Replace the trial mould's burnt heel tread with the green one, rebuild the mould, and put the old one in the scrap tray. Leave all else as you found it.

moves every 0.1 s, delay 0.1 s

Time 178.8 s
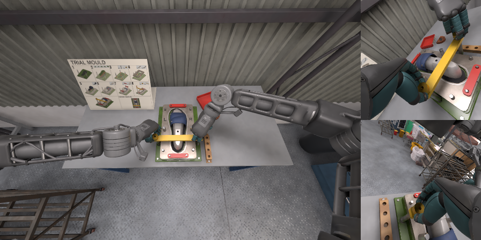C563 R522636296500600500426500433022t514525624i524563625m506563625r490543556e610567268 L469636295500600500447500415022t516473624i523434625m506436625r490457556e371562250 E500563

R501500499500547500500e525486475 L501500500500524500500
R501500499500543501500e518480479 L501500499500523500500
R501500499500536500500 L501499499500521500500
R501500498500530500500e502477492 L501499500500520500500
R500500498500527500500e502483494 L500499500500520500500
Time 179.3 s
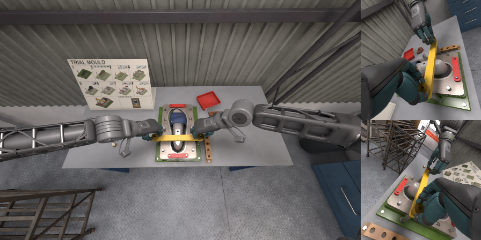C563 R522636296500600500401500511022t513526624i524563625m506563625r490543556e621558256 L469635295500600500415500448022t516473624i523435625m506436625r490457555e370558248 E500563

R500500498500524500500e505498494 L500500500500524500500
R500500497500522499500e507513495 L500500500500529500500
R500500497500522499500t506527490m499486493 L500500500500533500500t500474491i499512496m499514494
R500500498500522499500e503512499 L500500499500538500500t500473490i499513496m499515493
R500500498500522499500 L500500499500543500500
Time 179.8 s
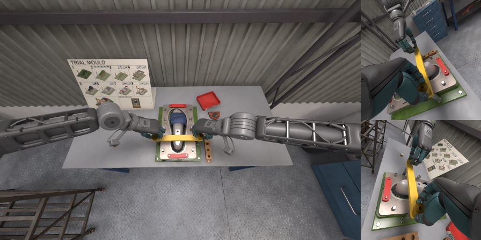C563 R522636296499600499416500555022t512526624i524563625m506563625r490543556e623558253 L469636295500600500400500494022t516473624i523434625m506436625r490457555e372560252 E500563

R500500498500524499500 L500500500500548500500
R499500498500526499500 L500500500500552500500
R499500498501530499500 L500500499500554500500e535504532
R499499498501535499500 L499500499500554500500
R499500498500541499500e473503527 L499500499500554501500e539497528
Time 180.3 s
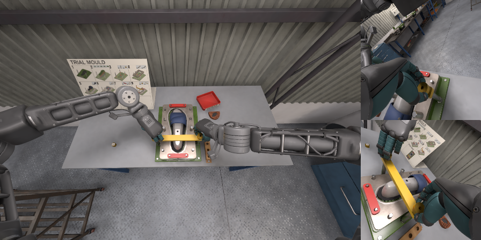C563 R522636296499600500458500591022t514526624i524564625m505563625r490543556e619564259 L469635295501600500442501582022t515472624i524434625m506436625r490457555e389567269 E500563

R499500498500548499500 L499500499501554501500t501475491i498512496m500514493
R499500499500551499500e455502536 L499500500501553500500t500480494i498509497m500512495e537496519
R499499499500552499500e453502532 L499500500500552500500t500481494m500511495
R499499499500544498500 L499499500500544501500
R499499499500532498500t504523493i498487495m500488495e470502516 L499499500500532501500t500484495i499508498m500510496
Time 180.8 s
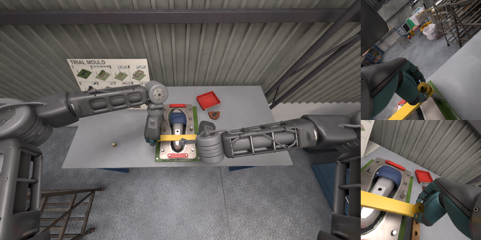C563 R523635296499600500545501589022t515526624i524564625m505562625r490543556e599566275 L469635295500600499536500593022t515473624i524434625m506436625r490457555e407565279 E500563

R499499499500510499500t501510498i499494498m500495498 L500499500500509500500t500493498i500503499m500504498
R499499500500486499500t500499500i500501500m500501500e507490496 L500499500501486500500t501500500i500499500m500499500
R498499499500467500500t499497500i500503500m500503500 L499500500501467500500t501503500i500497500m500498500
R499500499500454500500t499495500i500504500m500504500e537488477 L499500500500454500500t501504500i500495500m500496500e474503489
R499500499500448500500t499491500i500510500m500511500r500499504 L499500500500448500500t501509500i500490500m500489500r500501504
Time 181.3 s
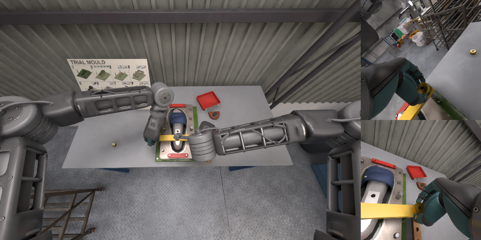C563 R523636296500600500540500592026t516525624i524566626m505565625r490543556e601563273 L469635295500600500531500595026t514475624i524433625m507434626r490457555e405566278 E500563

R499500499500448501500t500494500i499510499m501512500r500498506e542494466 L499500500500446500500t501508500i499493500m500489499r500501505e465502480
R499500499500453501500t500497500i499507500r500497507 L499501500499446500500t500505500m500493499r500501505
R500499500500460501500i500501500m501503500r500499505 L500500501500447500500t500501500m500499500r500501506e461499472
R500500500500466501500m500499500r500500504 L500500500500447500500t500499500r500501505e462495469
R500500500500470501500r500500503 L499500500500447499500r500501504
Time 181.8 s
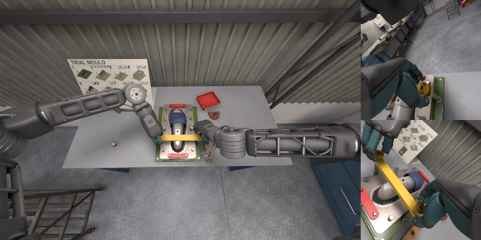C563 R522636296500600500453501588044t515518624i523577625m506577625r490540563e620560258 L469636295499600500437499577044t515483624i524425625m507423625r490459561e386567267 E500563

R500501500500473500500 L499501500500448499500m500501500r500501502e470492468
R500500500500475500500 L500500500500450500500
R500500500500476500500 L501499500500456500500r500500501e484481478
R501499501500478500500 L501499500500464499500
R500500501500479500500 L500499500500470499500
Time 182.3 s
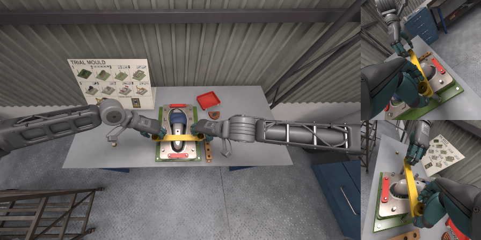C563 R522636296500600500416500554043t515518624i524575625m506576625r490540566e623555254 L469636295499600500400499494042t515482624i523425625m507424625r490460566e372560252 E500563

R500500501500477500500e501511502 L500499499500473500500e495497492
R500501500500474500500e503525502 L501500499500476500500e494506494
R500501499500471500500e503531503 L500501500500479500500
R500500499500466500500e497535508 L500500500500479500500
R500500500500459500500 L499500500500477500500
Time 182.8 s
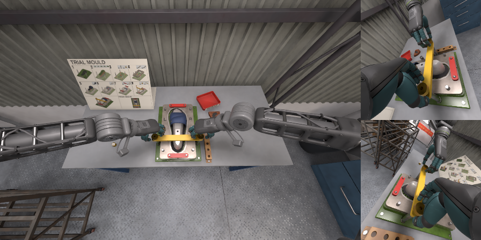C563 R522636296500600500401500511043t515518624i524575625m506576625r490540566e623563255 L469636295500600500415500448042t515482624i523425625m507424625r490460566e369559248 E500563

R500500501500453501500 L500500501500476500500
R500500501500449501500 L500500501500474500500
R500500500500447500500e464507530 L500500501500471500500
R500500500501447500500 L500500500500467500500
R500500501501446500500e460499527 L500500500500462500500e519501525
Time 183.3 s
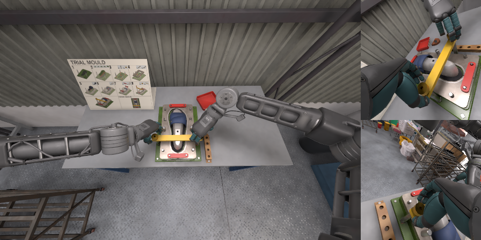C563 R522636296500600499436499423043t515518624i524575625m506576625r490540566e606574270 L469636295500600500454500411042t515482624i523425625m507424625r490460566e372563253 E500563

R500501500500446500500e457492525 L501500500500455500500
R500500501501447499500t500504500i500495500m500496500e460489520 L501500500500450501500t500496500i500504500m500505500
R501500501501447499500 L501500500500448501500
R501500500501451499500i500495500m500496500e471493511 L501500499500452501500t500496500i500504500m500505500
R501501500500462500500t500504500i500495500m500496500e478486507 L500500499499462501500t500496500i500504500m500505500e532508522
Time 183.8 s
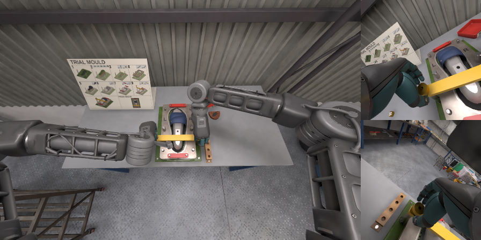C563 R522635296499600500521500402037t515520624i524572625m506573625r490540566e590571279 L469635295500600500530500405037t515479624i523427625m507428625r490460566e388564268 E500563

R501500500500474500500i500495500m500496500e485481504 L500500500499474500500i500504500m500505500e521500513
Rt500503500i500495500m500496500 L500501500500487500500t500497500i500504500m500505500
R499500500501497500500t500503500i500495500m500496500 Lt500496500i500504500m500505500
Rt500504500i500497500m500496500 Li500504500m499500500
R500500500500500500500i499500499m500496500 Lt500501500i500504500m500500499
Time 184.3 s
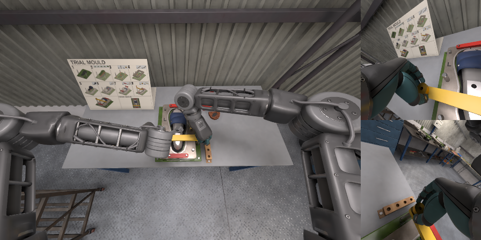C563 R522636296500600500559500419027t515524624i524566626m506567625r490540566e583565281 L469635295500600500566500425027t515475624i523433625m507433626r490460566e397566274 E500563

R500500500500504500500t500502500i499496499m500499500 L500500500500504500500t500497500i500501500m500504499
R500500500500515500500t501513497i498491498m500495498r500500498 L500500500500514500500t501486496i499505498m500510497r500500498
R500500500500527500500t502520494i498487497m500491496r500500497e512503496 L500500500500527500500t501479494i499509497m499512496r500500497e481490488
R499500500500540500500 L500500500500541500500
R499500500500549500500t503520494i498488496m500490496r500500497e529504489 L499500500500549499500t500480494i499509498m500511496r500500497
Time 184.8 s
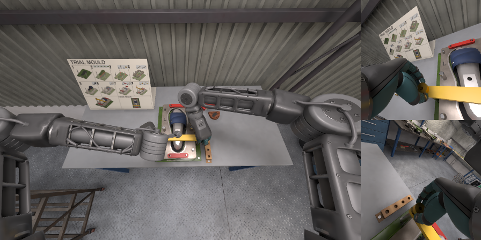C563 R522636296500600500540500408024t514526624i524564626m506566625r490540564e586566280 L469636295500600500549500413023t516473624i523435625m506435625r490460564e393564272 E500563

R500500500500553500500r500500497 L499499500500552499500t500477493i498510497m500512495r500500497e457492461
R500500500500554500500t503521494i498487496 L499499500500550500500t501474492i498511497m500514495
R500500500500554500500t503524493i498486496m500489496r500500497 L499500501500544500500t501473490i498512496m499515494r500500497
R500500500500553500500t504526491i498485495m499487495 L499499501500537499500t500473490
R500500500500553500500t504528490i497484495r500501497 L499499501500532499500r500499497
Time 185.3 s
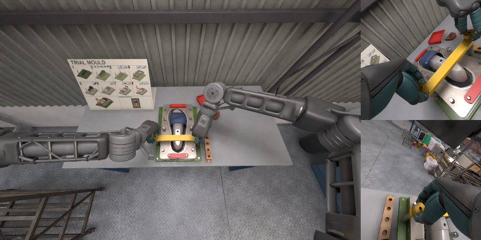C563 R522636296500600500446500416023t514526624i524564626m506565625r490540560e604568271 L469636295499600500461499408022t517473624i523436625m506435625r490460560e374561254 E500563

R500500500500553500500e535487471 L499499501500528499500e493492488
R501500500500551500500r500501498 L499500501500526499500
R500500500501547500500e519477478 L500499502500524500500r500499498
R500500499501539500500e510474485 L500499502500522500500
R501500499500531500500t505527490r500502499 L500499502500520500500
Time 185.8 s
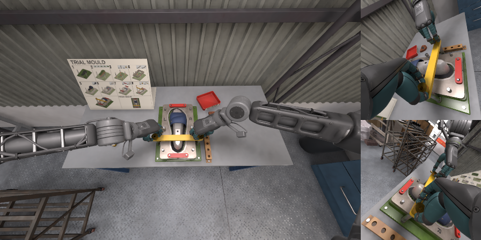C563 R522636296501600500400501497022t514527624i524564626m505565625r490541557e620561258 L469636295500600500420500441021t517472624i523436625m505435625r490458557e370558248 E500563

R500500499500528500500e504487493 L500499502500520500500t498474490r500499499e501504502
R500499499500525500500e504497494 L500500502499524500500e500516504
R500500499500523499500 L499500502499529500500e500524505
R500500499500522499500 L500499502500533500500e505529510
R500500499500522499500 L500500502500539500500e510528516
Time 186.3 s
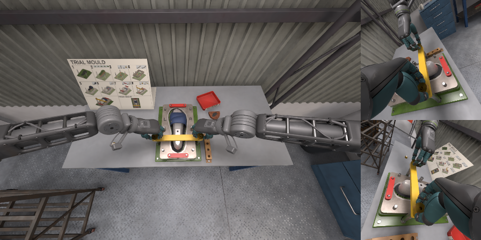C563 R522636296499600499412500547022t513528624i524564626m505565625r490543556e623556254 L469636294500600500402500482022t517472624i523436625m505435625r490457555e370563250 E500563

R500500499500523499500t507527490i497484494 L500500502499545500500
R500499499501525499500 L500500502499549500500
R500499499500527499500 L500500502500552500500t497474490
R500500499500531499500e488505515 L501500501500554500500e537503534
R500500499500536499500 L501500501499554500500
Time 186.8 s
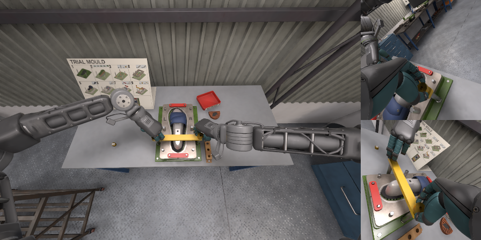C563 R522635296499600499442500582022t514528624i524564626m505565625r490543556e622559255 L469635295500600501421500562021t517472624i524435625m505435626r490457555e380572262 E500563

R500500499500542499500e472503528 L501500501499554500500e541497530
R500499499500548498500 L502499500500554501500t496475491e541491526
R500499499500552498500 L502499500500554501500
R500499499500552498500e455512531 L502499500500552501500e532494517
R500499499500543498500 L502499500500543500500e525489511
